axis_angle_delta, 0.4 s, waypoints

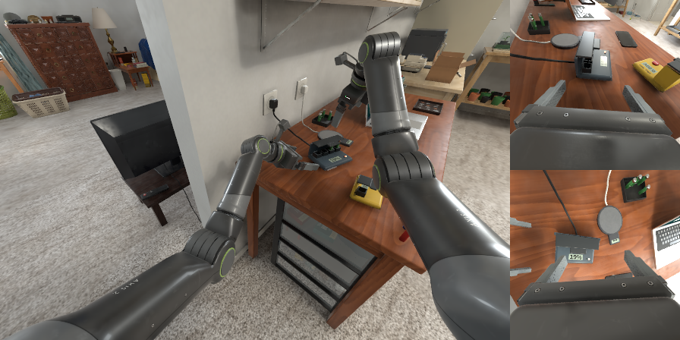R 728 -349 193, 42 -11 -90, 53 -78 34, 110. L 669 -208 60, 36 -82 -44, -91 -40 0, 110. Camera 142 -7 447, 77 -5 -63, -6 -100 0

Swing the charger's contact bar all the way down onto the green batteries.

right position: 0.0 0.0 0.0; rotation: -0.55 -0.46 -0.70 0.2
left position: -0.6 1.3 1.0; rotation: -0.30 0.00 -0.95 0.3; gripper: 11.0
